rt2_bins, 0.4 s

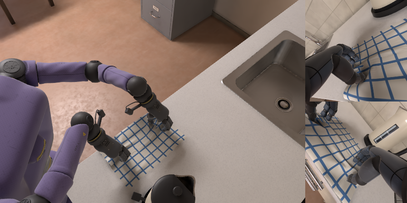R 545 2 24, 0 0 -100, 89 -45 0, 41, tips 17 12 106, 26 69 107, 7 69 107. L 693 134 23, 0 0 -100, -93 38 1, 41, tips 17 -12 105, 26 -69 107, 7 -69 107. Camera 683 -332 919, -2 54 -84, 100 6 2

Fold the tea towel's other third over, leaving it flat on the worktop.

0 128 128 146 128 128 128 120 128 128 128 128 129 128 128 129 128 128 128 146 128 128 128 120 128 128 128 128 128 128 128 128 128
